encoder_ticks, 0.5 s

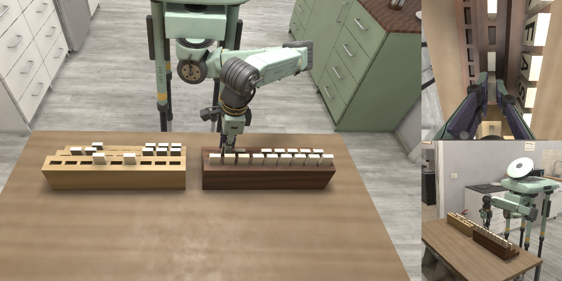R joints -77 106 65 117 64 104 43, 593 96 117, 0 0 -100, 100 0 0, 11. Torso joints 572. Base. Camera 1135 -19 742, -67 8 -74, 4 100 7
1170,3253,2789,3383,2774,3226,2536,11,572,0,0,2048

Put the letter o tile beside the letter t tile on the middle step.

1169,3245,2800,3394,2785,3218,2534,0,572,0,0,2048
